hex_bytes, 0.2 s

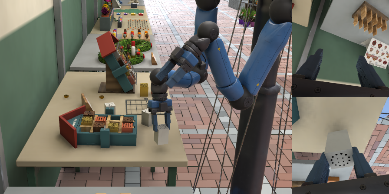R 85 687 1399, 9 97 -25, 94 0 34, 48. L 76 391 1172, -65 71 -27, 38 0 -92, 72. Base. Camera 797, 1 36 93, 100 -2 0

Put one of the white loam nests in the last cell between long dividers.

80479B6258548029279878008008008008008003B8800800800
